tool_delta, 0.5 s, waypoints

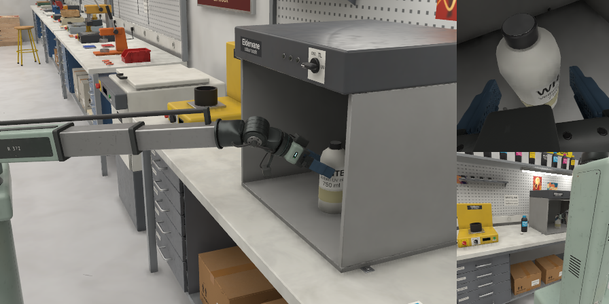R 255 515 1386, 86 50 13, 16 0 -99, 94. Camera 662, 0 32 95, 100 1 0

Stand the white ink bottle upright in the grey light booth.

R465501385500500500500
